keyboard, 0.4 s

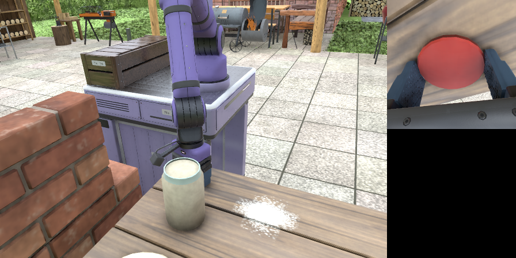R -25 464 620, 0 100 -1, -72 1 69, 78. Camera 1358, -2 46 89, 100 5 0

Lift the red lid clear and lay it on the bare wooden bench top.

> f3 z10
